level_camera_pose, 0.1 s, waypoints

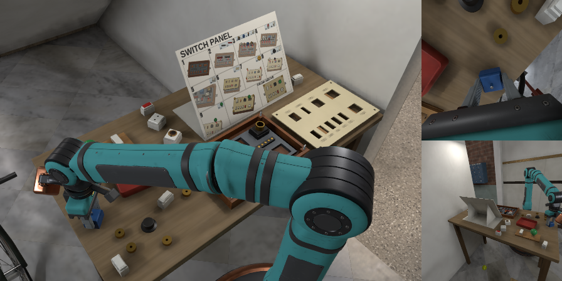R -298 842 522, 0 100 1, -8 1 -100, 43. Base. Camera 1710, 1 72 69, 100 -2 0
R426710380500600501492501400043 B500500500

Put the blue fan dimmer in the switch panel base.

R425710381500600500492500400033 B500499501
